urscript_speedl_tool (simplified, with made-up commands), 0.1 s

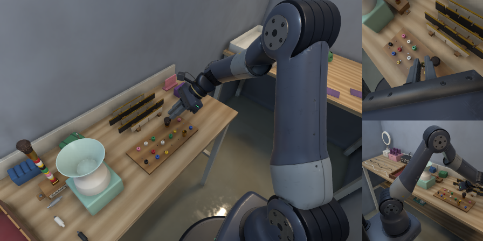R 11 546 534, -63 75 -20, -31 -1 95, 12. Base. Camera 659, 6 73 68, 100 -8 0

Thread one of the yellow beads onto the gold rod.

speedl(in_tool([0.224, -0.018, 0.066, 0.31, -0.03, -0.35]), a=5)
rq_move(236)
set_base([0.000, 0.000, 0.00])
